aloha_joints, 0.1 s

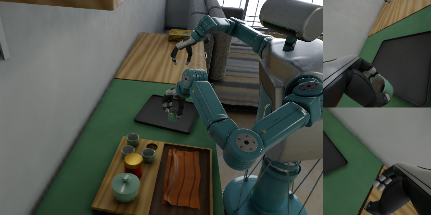R joints 113 68 -83 125 -111 80 -122, 530 -280 151, 0 0 -100, 100 0 0, 39, tips 15 20 125, 21 74 125, 4 74 125. L joints 83 42 -57 113 70 -76 16, 544 116 93, 0 0 -100, -68 74 0, 36, tips 16 -20 124, 21 -71 125, 4 -71 125. Torso joints 156. Base. Camera 539 1007 659, 5 -85 -52, -99 -10 6
[1.446, 0.741, -1.002, 1.974, 1.224, -1.318, 0.277, 0.37, 0.016, -0.020, 0.124, 0.021, -0.071, 0.125, 0.004, -0.071, 0.125, 1.977, 1.193, -1.442, 2.179, -1.936, 1.392, -2.134, 0.41, 0.015, 0.020, 0.125, 0.021, 0.074, 0.125, 0.004, 0.074, 0.125, 0.156, 0.000, 0.000, 0.000]

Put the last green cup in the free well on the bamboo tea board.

[1.435, 0.818, -0.963, 1.882, 1.315, -1.293, 0.101, 0.22, 0.017, -0.044, 0.118, 0.020, -0.055, 0.121, 0.004, -0.063, 0.122, 1.977, 1.193, -1.443, 2.179, -1.937, 1.392, -2.134, 0.41, 0.015, 0.020, 0.125, 0.021, 0.073, 0.125, 0.004, 0.074, 0.125, 0.156, 0.000, 0.000, 0.000]
